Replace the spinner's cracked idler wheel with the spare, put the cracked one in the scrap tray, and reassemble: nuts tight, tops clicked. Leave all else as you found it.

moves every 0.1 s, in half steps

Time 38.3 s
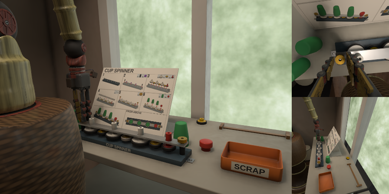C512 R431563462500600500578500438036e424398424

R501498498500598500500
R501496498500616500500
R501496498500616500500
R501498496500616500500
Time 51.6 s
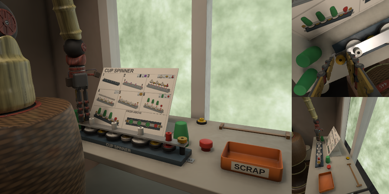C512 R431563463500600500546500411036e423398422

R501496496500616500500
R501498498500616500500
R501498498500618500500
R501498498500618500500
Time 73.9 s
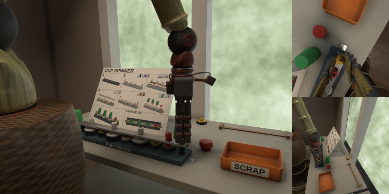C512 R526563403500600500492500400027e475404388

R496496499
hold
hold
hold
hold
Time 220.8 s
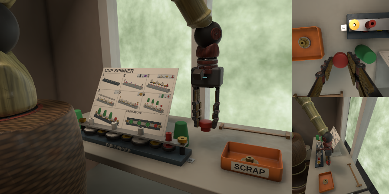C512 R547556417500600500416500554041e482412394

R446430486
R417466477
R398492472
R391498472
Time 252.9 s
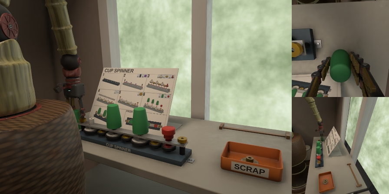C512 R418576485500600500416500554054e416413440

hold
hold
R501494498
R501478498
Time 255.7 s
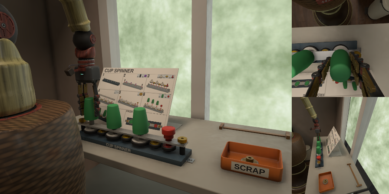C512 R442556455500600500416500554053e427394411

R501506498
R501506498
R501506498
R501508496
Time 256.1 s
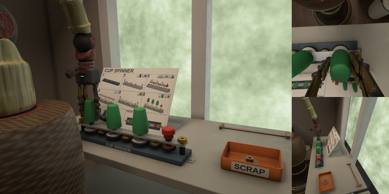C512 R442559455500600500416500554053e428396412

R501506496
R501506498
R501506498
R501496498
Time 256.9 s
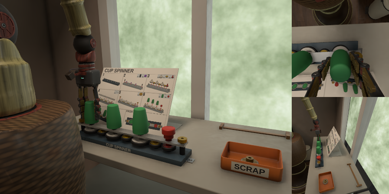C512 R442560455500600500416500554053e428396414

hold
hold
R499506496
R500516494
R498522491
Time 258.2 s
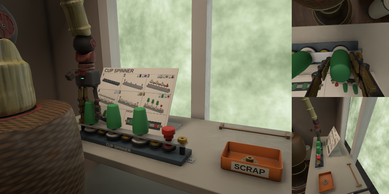C512 R442560455500600500416500554053e428397414

hold
hold
R501496498
hold
hold
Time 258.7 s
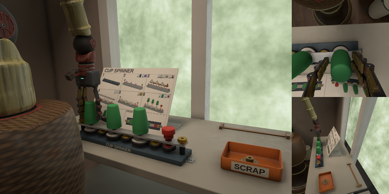C512 R442560455500600500416500554068e428397414

hold
R501476498
R501450498
R501420498
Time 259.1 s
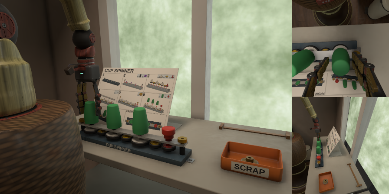C512 R442553455500600500416500554068e427394410

R501402498
R502394501
R502396501499500502522
R502416499
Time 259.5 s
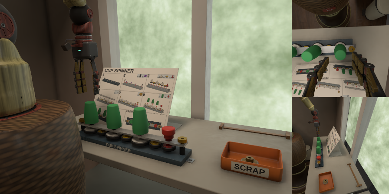C512 R442532455500600501416499554068e421384393

R502440499
R501470498
R501490498498500499500
hold
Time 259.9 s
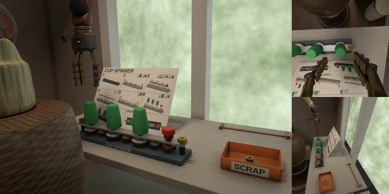C512 R442527455500600500416500554079e419382387

hold
R501496498
hold
hold
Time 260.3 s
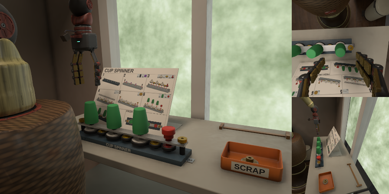C512 R442526455500600500416500554090e419382387

hold
hold
hold
hold
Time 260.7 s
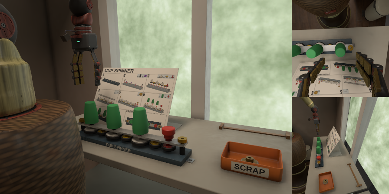C512 R442526455500600500416500554090e419382387

hold
hold
hold
hold
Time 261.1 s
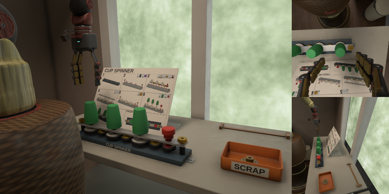C512 R442526455500600500416500554090e419382387

done
